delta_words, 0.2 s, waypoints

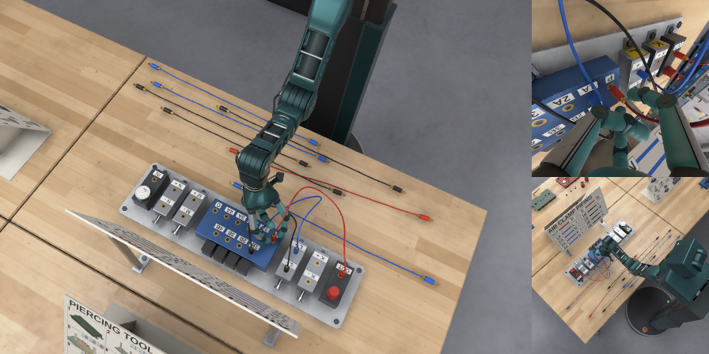R 43 1142 399, 30 73 -62, 32 -69 -65, 30, tips 0 30 107, 18 10 152, -17 10 152. Base. Camera 1233, 2 90 44, 100 -2 0

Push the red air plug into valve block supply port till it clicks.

R left 1 down 1 away 1 tipaway 0 close 14t500499499i490494499m510494499 B500500500
